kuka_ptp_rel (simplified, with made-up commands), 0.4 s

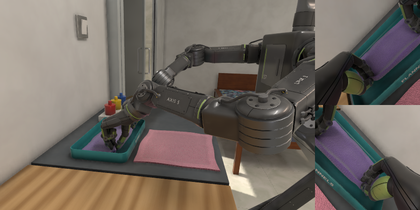R joints 88 13 -106 79 -133 56 -105, 607 11 27, 10 -1 -99, 98 18 10, 0, tips 18 41 123, 24 55 125, 7 54 125, -10 43 56, -22 42 51. L joints 65 43 -71 89 47 -55 37, 613 194 29, 11 -1 -99, -97 23 -11, 0, tips 16 -42 123, 24 -56 125, 6 -55 124, -10 -43 56, -22 -42 51. Torso joints 395. Base. Camera 416 800 346, 10 -96 -28, -99 -11 2

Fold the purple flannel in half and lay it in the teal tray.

R: PTP_REL {A1 0.19, A2 0.02, A3 0.07, A4 0.20, A5 0.15, A6 0.20, A7 0.00}
R: GRIP(12.4)
R: SET_thumb({thumb_x -2.5, thumb_y -29.2, thumb_z 8.7})
R: SET_index({index_x 2.4, index_y 23.0, index_z 5.0})
R: SET_middle({middle_x 0.5, middle_y 21.4, middle_z 4.9})
R: SET_ring({ring_x 0.1, ring_y -3.4, ring_z 6.3})
R: SET_little({little_x 0.4, little_y -1.1, little_z 5.2})
L: PTP_REL {A1 0.10, A2 0.09, A3 0.08, A4 0.18, A5 0.11, A6 -0.19, A7 -0.02}
L: GRIP(12.3)
L: SET_thumb({thumb_x -2.9, thumb_y 30.5, thumb_z 8.5})
L: SET_index({index_x 1.7, index_y -20.6, index_z 3.9})
L: SET_middle({middle_x 1.3, middle_y -19.3, middle_z 4.1})
L: SET_ring({ring_x 0.1, ring_y 2.9, ring_z 5.8})
L: SET_little({little_x 0.1, little_y 1.6, little_z 5.1})
